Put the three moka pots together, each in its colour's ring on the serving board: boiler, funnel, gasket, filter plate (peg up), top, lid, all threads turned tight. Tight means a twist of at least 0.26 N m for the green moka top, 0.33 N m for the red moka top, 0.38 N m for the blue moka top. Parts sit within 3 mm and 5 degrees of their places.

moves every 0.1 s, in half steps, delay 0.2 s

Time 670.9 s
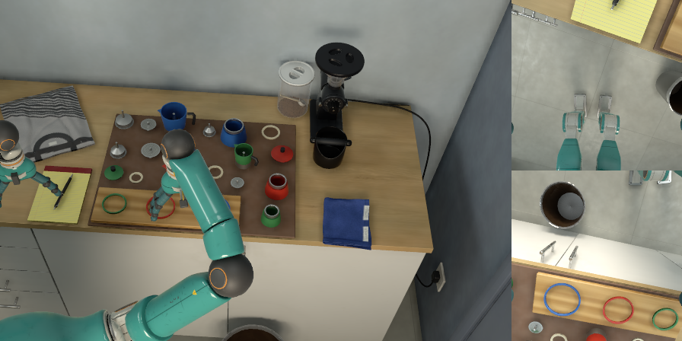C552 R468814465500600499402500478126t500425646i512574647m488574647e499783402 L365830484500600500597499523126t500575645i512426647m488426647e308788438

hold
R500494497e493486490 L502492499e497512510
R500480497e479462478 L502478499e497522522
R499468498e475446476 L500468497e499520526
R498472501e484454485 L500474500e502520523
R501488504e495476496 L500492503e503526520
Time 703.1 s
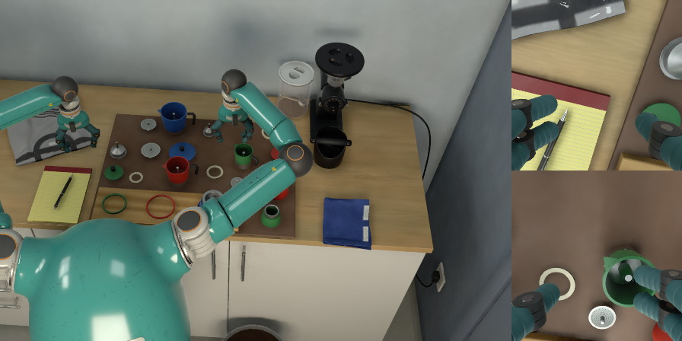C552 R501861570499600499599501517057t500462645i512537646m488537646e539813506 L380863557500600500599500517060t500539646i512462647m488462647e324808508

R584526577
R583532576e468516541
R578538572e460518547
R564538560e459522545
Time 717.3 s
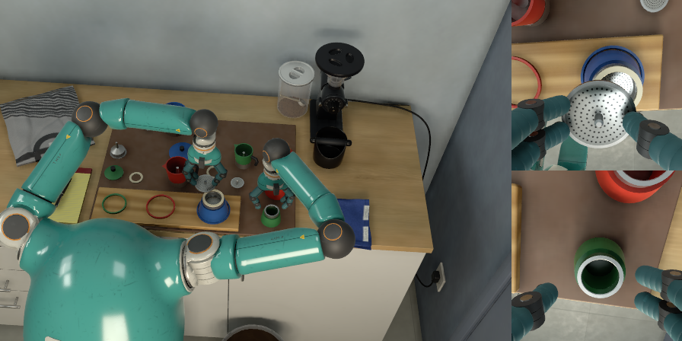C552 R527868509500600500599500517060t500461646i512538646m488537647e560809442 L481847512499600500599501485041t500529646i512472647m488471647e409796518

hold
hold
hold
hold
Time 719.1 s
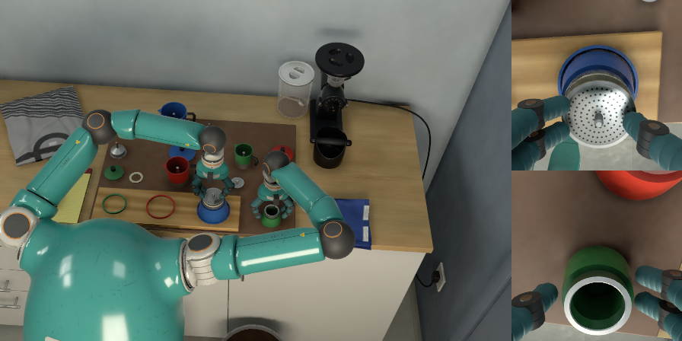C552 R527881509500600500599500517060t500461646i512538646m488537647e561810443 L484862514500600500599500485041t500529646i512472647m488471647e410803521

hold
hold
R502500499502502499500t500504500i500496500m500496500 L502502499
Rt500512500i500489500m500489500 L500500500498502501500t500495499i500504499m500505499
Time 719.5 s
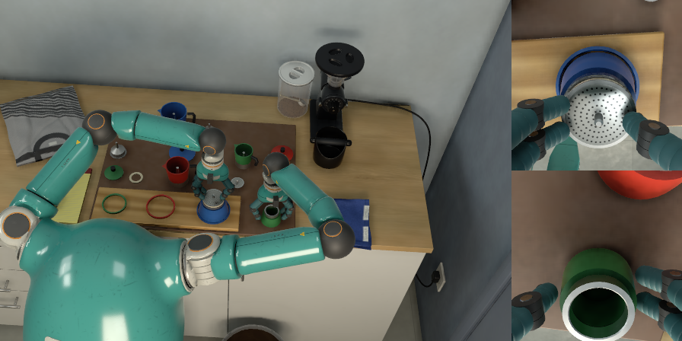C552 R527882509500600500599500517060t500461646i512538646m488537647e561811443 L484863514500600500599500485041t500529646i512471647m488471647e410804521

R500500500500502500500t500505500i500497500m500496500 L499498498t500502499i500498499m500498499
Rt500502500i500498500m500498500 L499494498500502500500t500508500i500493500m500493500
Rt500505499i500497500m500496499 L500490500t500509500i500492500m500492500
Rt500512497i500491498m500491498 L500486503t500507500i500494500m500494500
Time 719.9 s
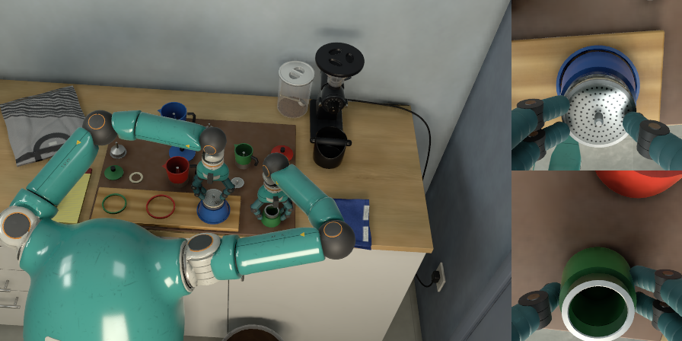C552 R527882508500600500599500515050t500466646i512533647m488533647e561811443 L484862514500600500599500484044t500531645i512470646m488470646e410804521

Rt500518495i500487497m500486497 L485474513500498500500t500503500e484480502
R498494501i500487497 L466464528
R486462501500498500500t500517495i500487497m500486497 L438468551500498500500
R468430504t500517496 L415478570
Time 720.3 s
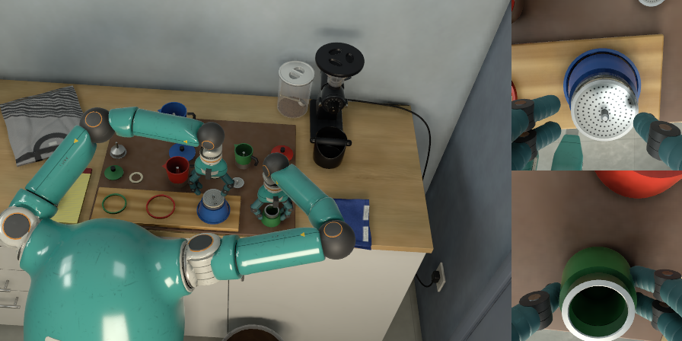C552 R527882509500600500599500515046t500468645i512532646m488531646e561811443 L481857517500600500599500485056t500537645i512464646m488464647e407801522

R439414508500498500500 L404488578
R414414511 L404494578
R402422512e488490581 L405502577
R397428511 L405506577
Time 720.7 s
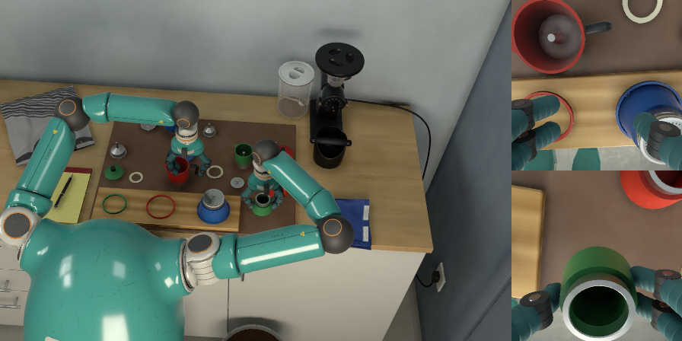C552 R517867510500600501599500517046t500468645i512532646m488531646e560810446 L463854531500600500599500485057t500537645i512464646m488464647e392800529

R389440512 L405512577
R382456515 L405518577e417512509
R377476516 L407528576
R375496515e429482609 L412532572500500500500
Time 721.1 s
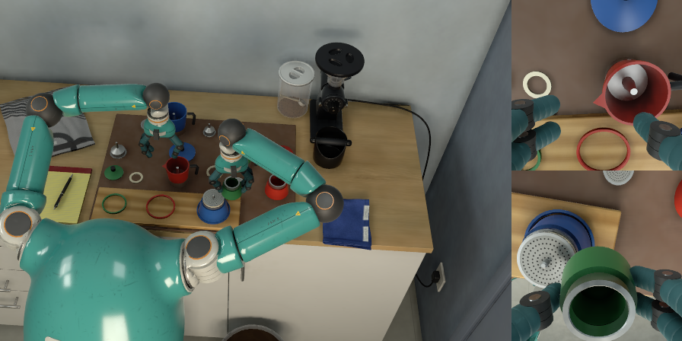C552 R491851513501600500599499517046t500468645i512532646m488531646e552807473 L439857550500600500599500485057t500537645i512464646m488464647e367803534

R375512515e422482600 L425532563
R375520515501500502500 L440526549500500500500
R378528513 L466514528
R378534513
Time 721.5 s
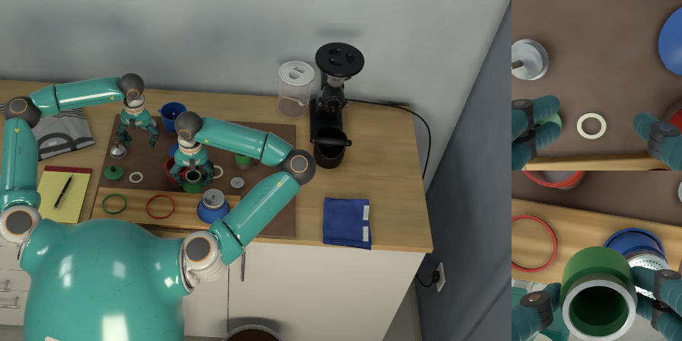C552 R463853516501600500599499517046t500468645i512532646m488531646e534803497 L422863564500600500599500485057t500537645i512464646m488464647e354808535

R379536514e394506568
R383538514e394506555
R397536511e408506540
R418528510e426508527
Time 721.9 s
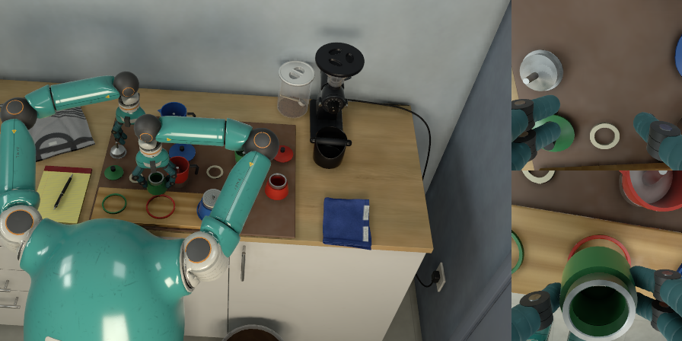C552 R436861518501600500599499517046t500468645i512532646m488531646e510805512 L421864565500600500599500485057t500537645i512464646m488464647e353809535

R458516506e459512515
R487504502e492502503
Re502498499
R502498499501500502500
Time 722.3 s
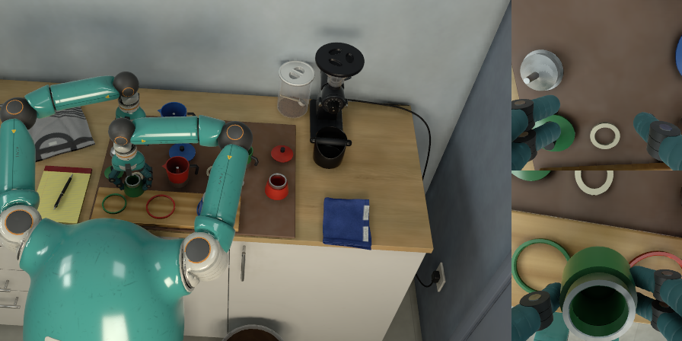C552 R425865520501600500599499517046t500468645i512532646m488531646e499806516 L421864565500600500599500485057t500537645i512464646m488464647e353809535

hold
hold
hold
R476514495
R450528490
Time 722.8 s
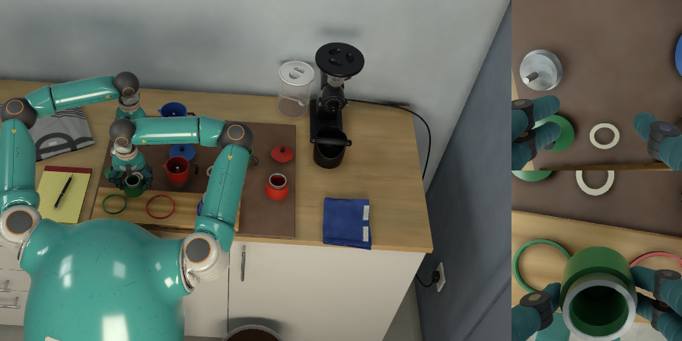C552 R425865520500600501599500517046t500468645i512532646m488531646e500806516 L421864565500600500599500485057t500537645i512464646m488464647e353809535

R439532485
R444530484
R457528489500500500500
R471528494
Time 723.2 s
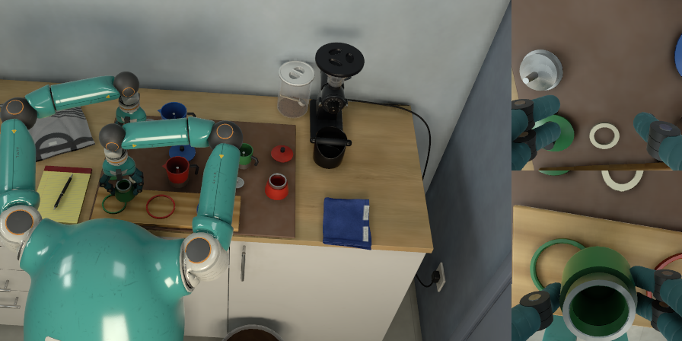C552 R416870518500600500599500517046t500468645i512532646m488531646e491808518 L421864565500600500599500485057t500537645i512464646m488464647e353809535

R484526495
R493522498
R499518498
R500514500
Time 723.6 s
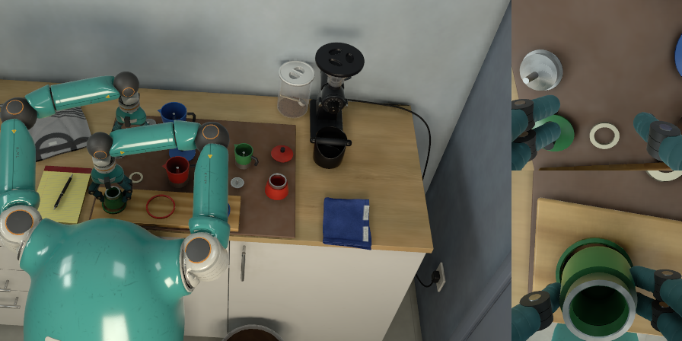C552 R409876516500600500599500517046t500468645i512532646m488531646e484811520 L421864565500600500599500485057t500537645i512464646m488464647e353809535

R500508500
hold
hold
Rt500508498i500493499m500493499 L469496505
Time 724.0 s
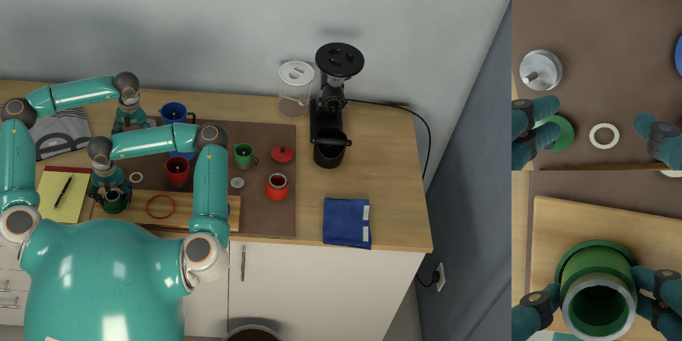C552 R409879515500600500599500517046t500468645i512532646m488531646e483813520 L421864565500600500599500485057t500537645i512464646m488464647e353809535

R500502500500502500500t500501500i500499500m500499500 L438492511
Rt500499500i500502500m500502500 L429496512
Rt500498500i500503500m500503500 L440502509
Rt500496500i500504500m500503500 L465504506
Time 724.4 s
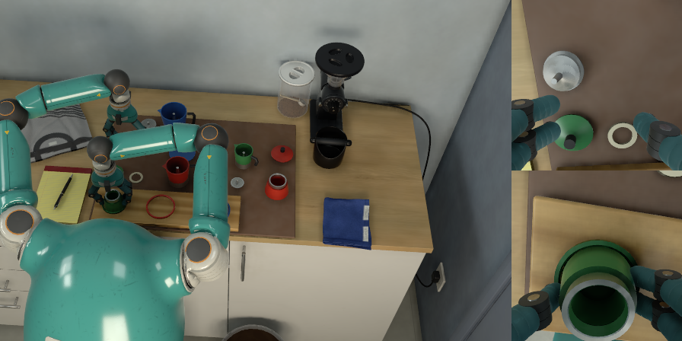C552 R409879515500600500599500516049t500467645i512533646m488533647e483813520 L410863566500600500599500485057t500537645i512464646m488464647e344809533

R501496502t500495500i500504500m500504500
R504460502i500503500 L500500500500500500500
R512424506500498500500
R542422526500496500500
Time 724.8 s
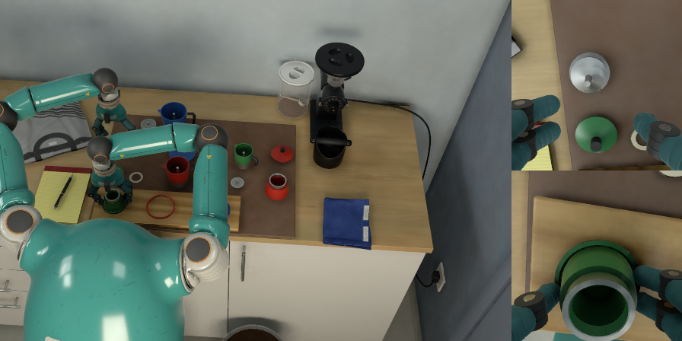C552 R409878516500600500599500516056t500463645i512537646m488536646e483813520 L406863567500600500599500485057t500537645i512464646m488464647e341809532

R577438548500494500500
R599458561497494500500
R606474566499494498500e589496479
R606482566500494500500
